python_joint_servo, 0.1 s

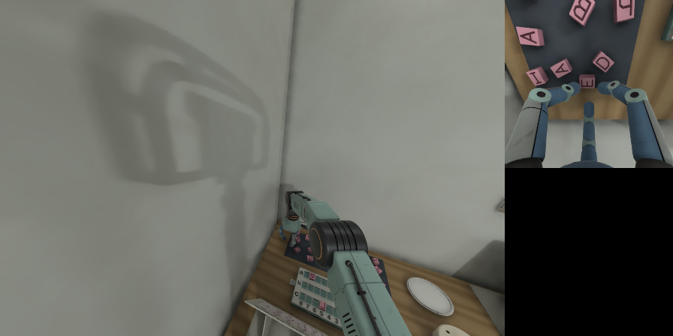R joints 2 60 47 0 64 -122, 662 -30 40, 0 -1 -100, -49 87 -1, 31, tips 0 -24 147, 20 12 147, -20 12 146. Torso joints 261. Base. Camera 65 203 742, 90 -7 -44, -7 -100 0
arm.servo_j([0.042, 1.048, 0.818, 0.001, 1.121, -2.129])
arm.gripper.move(0.031)
arm.move_thumb(0.000, -0.024, 0.147)
arm.move_index(0.020, 0.012, 0.147)
arm.move_middle(-0.020, 0.012, 0.146)
torso.move(0.261)
base.move(0.000, 0.000, 0.000)

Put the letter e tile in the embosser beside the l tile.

arm.servo_j([0.042, 1.075, 0.790, 0.001, 1.122, -2.127])
arm.gripper.move(0.038)
arm.move_thumb(0.000, -0.027, 0.147)
arm.move_index(0.023, 0.014, 0.147)
arm.move_middle(-0.023, 0.014, 0.146)
